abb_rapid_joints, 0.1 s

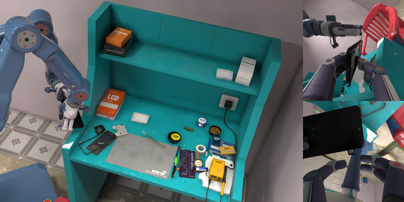R joints 153 -9 126 30 -52 77, 353 -142 156, -35 25 -90, -18 -96 -20, 28, tips 0 -24 130, 12 22 131, -12 22 131. L joints 116 -12 116 103 -95 -158, 423 -54 155, 3 -100 -1, -38 0 -93, 0, tips 0 7 145, 12 -6 146, -12 -6 146. Torso joints 658. Camera 145 -1153 1218, 40 62 -67, 87 -48 8
T_ROB_R: MoveAbsJ [153.3,-8.9,125.7,30.2,-51.6,76.7], vmax, fine, tool0;
T_ROB_R: g_MoveTo 28.4;
T_ROB_R: Set_thumb [0.0,-23.6,130.0];
T_ROB_R: Set_index [11.5,22.1,130.9];
T_ROB_R: Set_middle [-11.5,21.9,130.5];
T_ROB_L: MoveAbsJ [116.0,-12.5,116.1,102.9,-95.0,-158.4], vmax, fine, tool0;
T_ROB_L: g_MoveTo 0.0;
T_ROB_L: Set_thumb [0.0,7.4,144.7];
T_ROB_L: Set_index [11.5,-6.0,146.0];
T_ROB_L: Set_middle [-11.5,-6.1,145.9];
Set_torso [657.8];

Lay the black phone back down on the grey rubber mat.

T_ROB_R: MoveAbsJ [154.0,-9.0,126.5,30.4,-51.7,76.4], vmax, fine, tool0;
T_ROB_R: g_MoveTo 28.8;
T_ROB_R: Set_thumb [0.0,-24.0,130.2];
T_ROB_R: Set_index [11.5,22.0,131.4];
T_ROB_R: Set_middle [-11.5,21.1,130.2];
T_ROB_L: MoveAbsJ [116.0,-12.5,116.0,102.9,-95.1,-158.3], vmax, fine, tool0;
T_ROB_L: Set_thumb [0.0,-9.7,135.7];
T_ROB_L: Set_index [11.5,10.9,137.1];
T_ROB_L: Set_middle [-11.5,8.7,139.0];
